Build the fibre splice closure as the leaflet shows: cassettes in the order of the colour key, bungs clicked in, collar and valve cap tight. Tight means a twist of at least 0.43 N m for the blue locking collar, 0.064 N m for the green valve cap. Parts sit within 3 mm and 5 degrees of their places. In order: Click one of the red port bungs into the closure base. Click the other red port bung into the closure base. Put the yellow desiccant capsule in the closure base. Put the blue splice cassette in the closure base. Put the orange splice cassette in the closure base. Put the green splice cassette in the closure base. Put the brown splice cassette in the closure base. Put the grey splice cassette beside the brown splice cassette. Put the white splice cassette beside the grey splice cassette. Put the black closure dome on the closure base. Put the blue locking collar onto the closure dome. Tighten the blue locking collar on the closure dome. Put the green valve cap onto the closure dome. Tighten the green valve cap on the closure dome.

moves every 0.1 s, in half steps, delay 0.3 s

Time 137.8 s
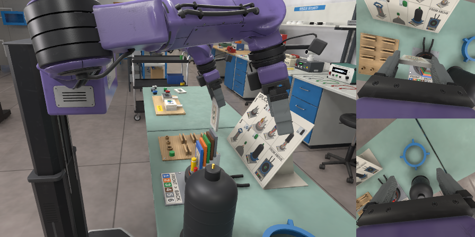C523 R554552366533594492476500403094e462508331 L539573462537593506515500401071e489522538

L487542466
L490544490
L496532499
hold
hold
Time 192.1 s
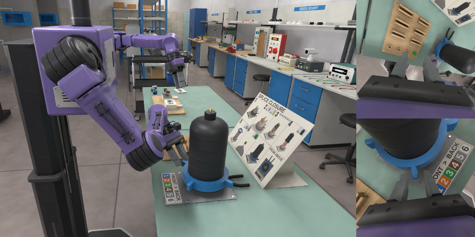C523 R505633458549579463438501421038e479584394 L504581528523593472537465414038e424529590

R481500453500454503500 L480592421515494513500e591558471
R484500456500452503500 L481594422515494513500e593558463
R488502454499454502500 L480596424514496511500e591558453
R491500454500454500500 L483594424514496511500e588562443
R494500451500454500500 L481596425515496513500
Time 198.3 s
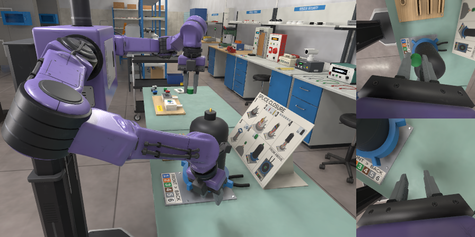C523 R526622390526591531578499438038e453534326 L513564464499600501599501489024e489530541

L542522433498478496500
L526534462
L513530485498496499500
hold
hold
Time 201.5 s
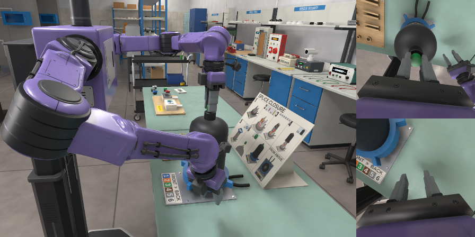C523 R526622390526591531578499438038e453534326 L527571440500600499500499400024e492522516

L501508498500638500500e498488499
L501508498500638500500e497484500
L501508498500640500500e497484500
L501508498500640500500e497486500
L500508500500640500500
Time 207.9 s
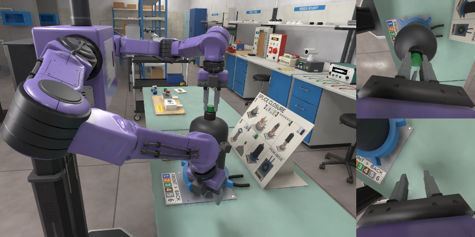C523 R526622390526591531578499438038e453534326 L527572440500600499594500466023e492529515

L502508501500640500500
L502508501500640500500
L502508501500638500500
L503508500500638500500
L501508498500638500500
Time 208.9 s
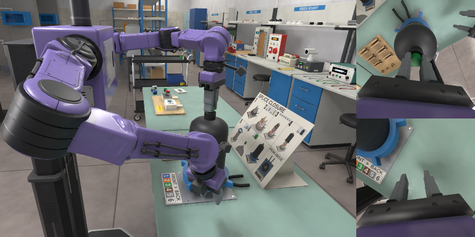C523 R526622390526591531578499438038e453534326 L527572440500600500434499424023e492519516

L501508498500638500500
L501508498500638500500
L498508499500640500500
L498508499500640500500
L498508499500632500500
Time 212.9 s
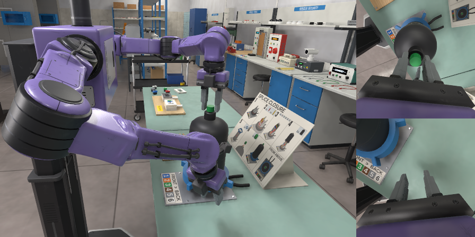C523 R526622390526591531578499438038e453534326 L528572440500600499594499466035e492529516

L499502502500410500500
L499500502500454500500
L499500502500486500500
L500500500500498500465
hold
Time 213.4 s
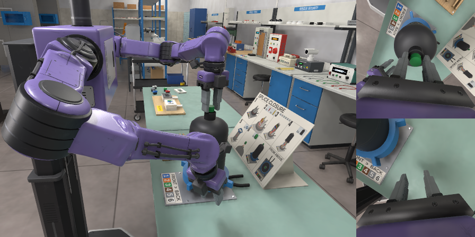C523 R526622390526591531578499438038e453534326 L528572440500600500585500553035e492534514

hold
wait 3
L500504500
L500508500500506500500
L500510500500544500500
L500510500500590500500
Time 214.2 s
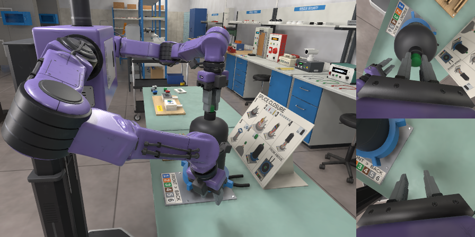C523 R526622390526591531578499438038e453534326 L528572440500600500584500554024e492534514

L500510500500624500500
L500510500502636501500
L500510500503638500500
L500508500501638498500
L500508500500638500500
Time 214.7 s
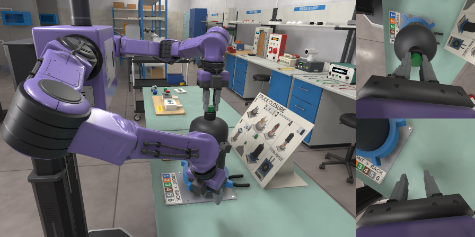C523 R526622390526591531578499438038e453534326 L528572440500600499600500496024e492531515

L500508500500638500500e499484507
L500508500500638500500
L500508500500638500500
L500508500500638500500
L500508500500640500500
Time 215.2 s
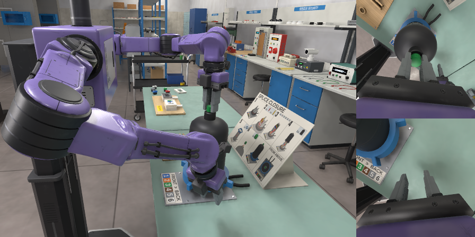C523 R526622390526591531578499438038e453535326 L528572440500600499558499418024e492526516

L500508500500640500500
L500508500500640500500
L500508500500638500500
L500508500500638500500
L500508500500638500500
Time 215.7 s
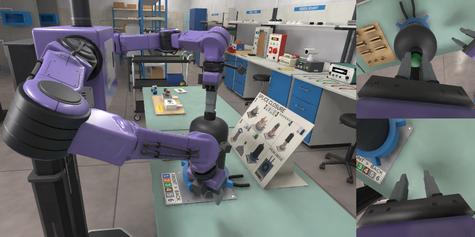C523 R526622390526591531578499438038e453535326 L528572440500600499451499413024e492520516

L500508500500638500500
L500508500500640500500
L500508500500640500500
L500508500500640500500
L500508500500638500500
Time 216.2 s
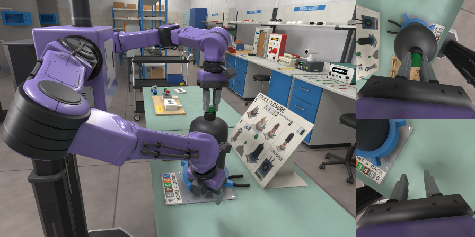C523 R526622390526591531578499438038e453535326 L528572440500600499400500496024e491516516

L500508500500638500500
L500508500501630498500
L500508500501594498500
L500508500500550500500
hold
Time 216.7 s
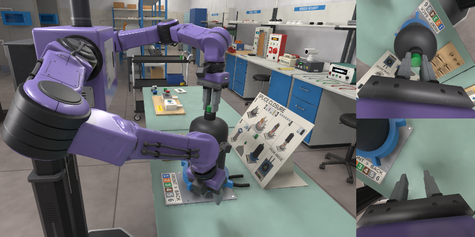C523 R526622390526591531578499438038e453535326 L528572440499600500436500577024e491513515

hold
hold
L500504500
L500502500500500500512
L500500500
hold
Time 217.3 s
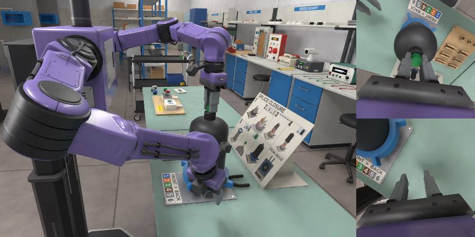C523 R526622390526591531578499438038e453535326 L528572440500600500463500593024e490511515

hold
L499498502500494500500e503510503
L499500502500456500500e504512501
L500502500500412500500
L500502500500378500500
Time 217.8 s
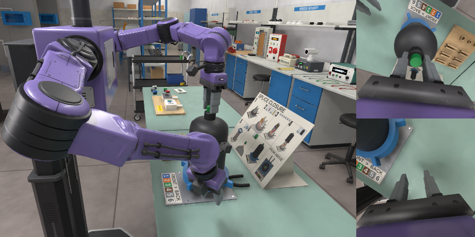C523 R526622390526591531578499438038e453535326 L528572440500600500463500593036e490511515

L500500500500366500500
L500498500500362500500
L500500500500362500500
L500500500500362500500
L500500500500364500500
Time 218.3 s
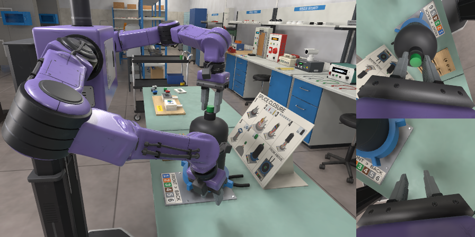C523 R526622390526591531578499438038e453534326 L528572440500600500407500537036e491514516

L500500500500364500500
L499500502500364500500
L499500502500362500500e504526501
L500500500501362498500
L500502500501362498500
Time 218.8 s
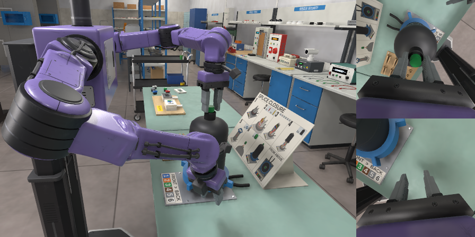C523 R526622390526591531578499438038e453534326 L528572440499600500414499448036e492517516

L500500500501364498500
L498500499500364500500
L499500502500364500500
L500500500500364500500
L500500500500362500500
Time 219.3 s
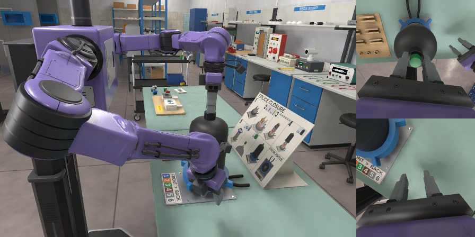C523 R526622390526591531578499438038e453534326 L528572440500600500500500400036e492522516

L500500500500362500500
L500500500500362500500
L499500502500364500500
L499500502500364500500
L499500502500364500500e498534493
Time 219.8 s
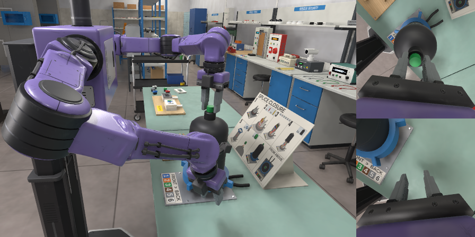C523 R526622390526591531578499438038e453534326 L528572440500600500585500448036e492527516

L500500500500370500500
L500500500500408500500
L500500500500452500500
hold
L500500500500498500465
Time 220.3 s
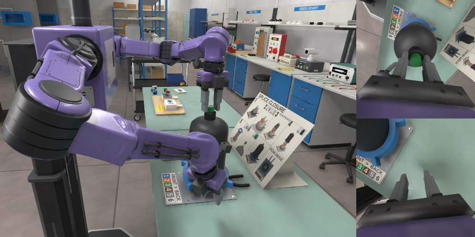C523 R526622390526591531578499438038e453534326 L528572440500600500590500543036e492533515

hold
hold
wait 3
L500508500
L500514500500508500500
L500514500500546500500
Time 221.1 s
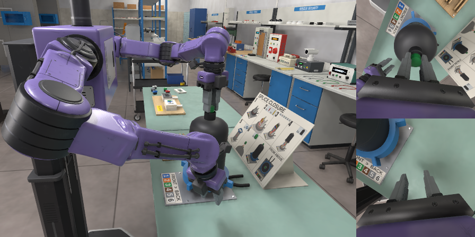C523 R526622390526591531578499438038e453534326 L528572440500600500584500554024e492535514

L500516500500590500500
L500516500502622501500
L500516500502634501500
L500514500503638500500
L500514500503638500500
L500514500502640501500
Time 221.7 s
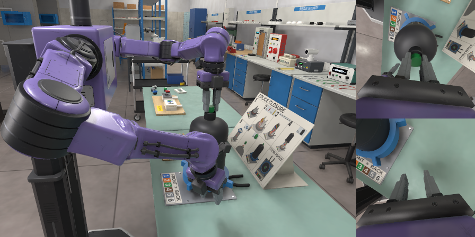C523 R525622390526591531578499438038e453534326 L528572440500600499600500506024e492531515

L500514500500638500500
L500514500500638500500
L500514500500638500500
L500514500502640501500
L500514500502640501500
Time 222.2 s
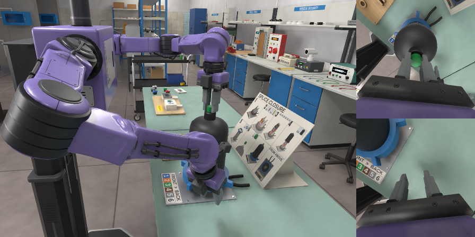C523 R525622390526591531578499438038e453534326 L528572440500600500566499424024e492526516

L500514500500640500500
L500514500500638500500
L500514500500638500500e500494500
L500514500500638500500
L500514500500640500500
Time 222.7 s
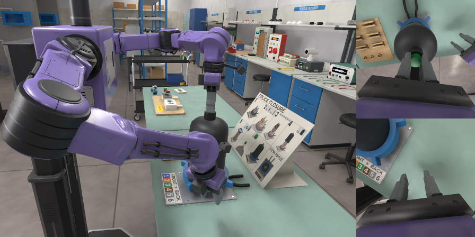C523 R525622390526591531578499438038e453534326 L528572440500600499460499408024e492519516

L500514500500640500500
L500514500502640501500
L500514500502638501500
L500514500502638501500
L500514500502638501500
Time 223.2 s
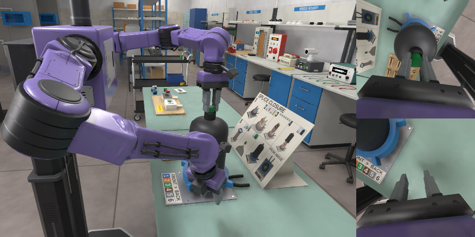C523 R525622390526591531578499438038e453534326 L528572440500600499401500486024e491516516

L500514500502640501500
L500514500500632500500
L500512500500594500500
L500512500500550500500
hold
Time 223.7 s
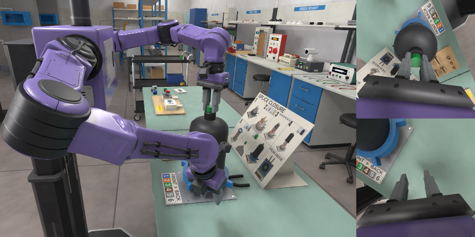C523 R525622390526591531578499438038e453534326 L528572440500600500429500570024e491513515

L500510500502506501500
hold
hold
hold
L500510500500544500500
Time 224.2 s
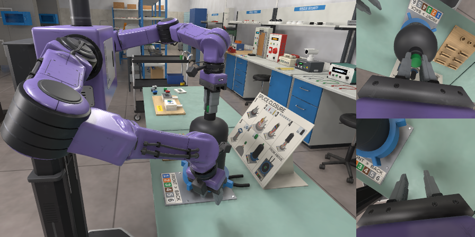C523 R526622390526591531578499438038e453534326 L528573440500600500462500593023e491512515

L500510500500580500500
L500510500500578500500
L500510500502548501500
hold
hold
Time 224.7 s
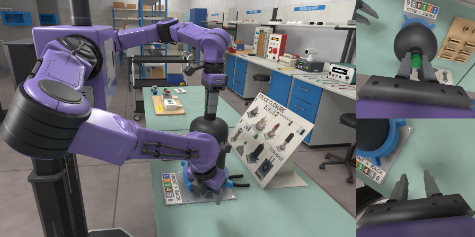C523 R526622390526591531578499438038e453534326 L528573440500600500493500600024e490511515

hold
L500504500
L500502500500502500521
L500500500
hold
hold
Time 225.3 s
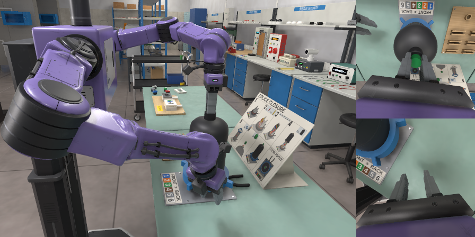C523 R526622390526591531578499438038e453534326 L528573440500600500501500600028e490511515

L499492502
L498456506
L494422513500498500500
L487416538495488493500
L475440568490476487500
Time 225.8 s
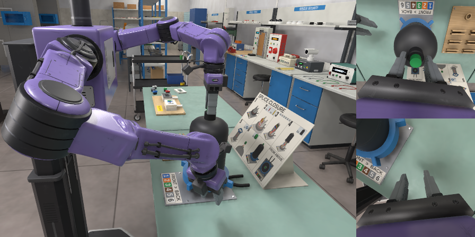C523 R526622390526591531578499438038e453534326 L528572440500600500501500600044e490511515

L466466594487468481500e479490636
L462480609485464480500e469504648
L460486612484464479500
L458488611485464480500
L458488611485464480500
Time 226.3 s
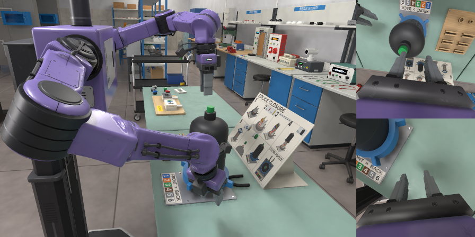C523 R526622390526591532578500438038e453534326 L523559452509600495488506599044e487504529

L460488605487464481500
L472492575490474487500
L485496540
hold
hold
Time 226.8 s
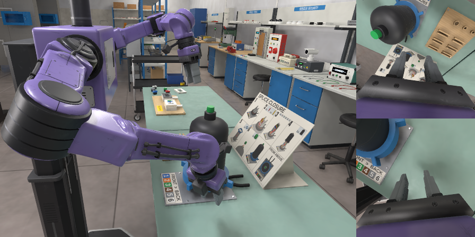C523 R526622390526591531578500438038e453534326 L515556475526596488465521591044e475506559

hold
hold
hold
L497500503
L497500503
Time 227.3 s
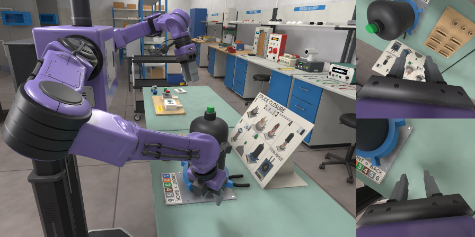C523 R526622390526591531578500438038e453535326 L514556478528595488462522590044e472506564

L499500502
hold
hold
hold
hold
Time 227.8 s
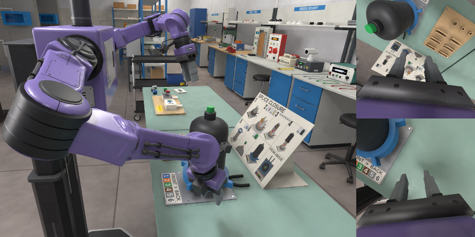C523 R526622390526591531578499438038e453535326 L514556478528595488462522590044e471506564

hold
hold
hold
hold
hold
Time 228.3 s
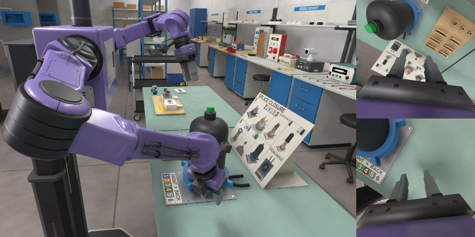C523 R526622390526591531578499438038e453535326 L514556478528595488462522590044e471506564

hold
hold
hold
hold
hold
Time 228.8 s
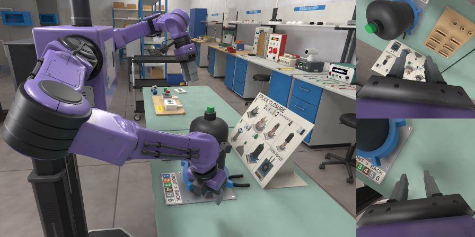C523 R526622390526591531578499438038e453535326 L514556478528595488462522590044e471506564

done
